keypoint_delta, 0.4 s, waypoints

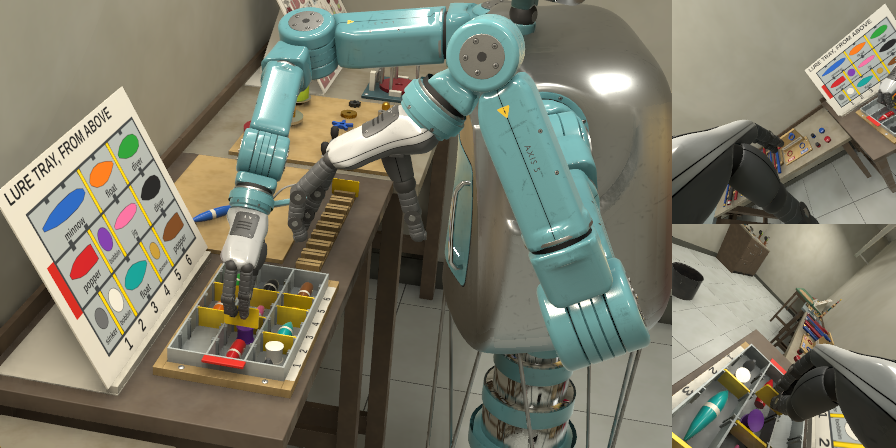R -91 829 1366, -5 99 -9, -23 -10 -97, 0, tips 15 40 124, 21 52 125, 5 53 125. L 50 511 1007, 0 100 0, 100 0 -1, 96, tips 15 12 123, 21 -106 124, 4 -106 125. Base. Camera 900, 2 45 89, 100 -5 0

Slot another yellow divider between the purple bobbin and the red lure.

R501508500498500499498500499t502511497i499493497m500497498 B500500500
